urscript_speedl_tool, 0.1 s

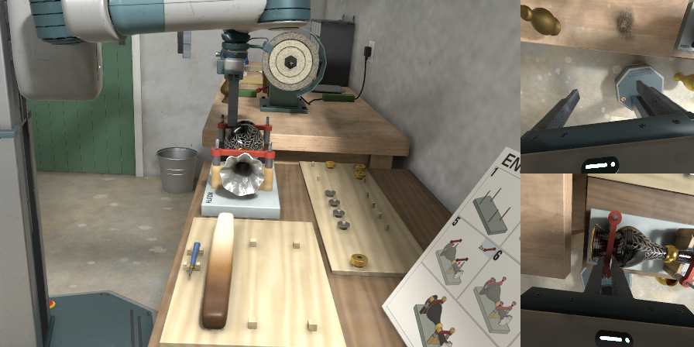R -58 296 1276, 0 100 0, 2 0 -100, 17. L -240 159 1629, 0 100 0, 27 0 -96, 128. Base. Camera 1237, 2 33 94, 100 -5 0

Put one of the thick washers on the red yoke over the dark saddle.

speedl(in_tool([0.001, 0.001, -0.031, 0.00, 0.00, 0.00]), a=5) # right
rq_move(220) # right
speedl(in_tool([0.000, 0.000, 0.000, 0.00, 0.00, 0.00]), a=5) # left
rq_move(0) # left
set_base([0.000, 0.000, 0.00])
